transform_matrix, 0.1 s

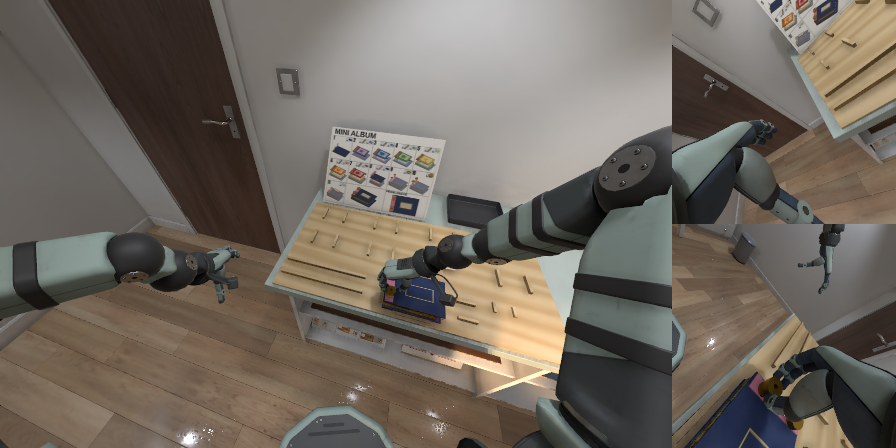R 424 -169 78, -1 1 -100, 34 94 0, 17, tips 13 23 104, 20 55 105, 5 51 105, -8 35 47. L 458 247 117, -1 1 -100, -100 -1 1, 81, tips 13 25 94, 18 -104 95, 4 -105 96, -11 -105 93. Base. Camera 136 -4 616, 71 -4 -71, -6 -100 0
right matrix: -0.939 0.343 -0.006 0.424 0.343 0.939 0.005 -0.169 0.008 0.003 -1.000 0.078; gripper: 0.017; thumb: 0.013 0.023 0.104; index: 0.020 0.055 0.105; middle: 0.005 0.051 0.105; ring: -0.008 0.035 0.047
left matrix: 0.009 -1.000 -0.012 0.458 -1.000 -0.009 0.008 0.247 -0.008 0.012 -1.000 0.117; gripper: 0.081; thumb: 0.013 0.025 0.094; index: 0.018 -0.104 0.095; middle: 0.004 -0.105 0.096; ring: -0.011 -0.105 0.093
base: 0.000 0.000 0.000

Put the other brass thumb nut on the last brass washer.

right matrix: -0.939 0.343 -0.005 0.424 0.343 0.939 0.005 -0.168 0.007 0.003 -1.000 0.075; gripper: 0.002; thumb: 0.013 0.031 0.103; index: 0.020 0.051 0.104; middle: 0.005 0.048 0.104; ring: -0.009 0.036 0.047
left matrix: 0.009 -1.000 -0.012 0.457 -1.000 -0.009 0.007 0.247 -0.007 0.012 -1.000 0.117; thumb: 0.013 0.026 0.094; index: 0.018 -0.103 0.095; ring: -0.011 -0.104 0.093
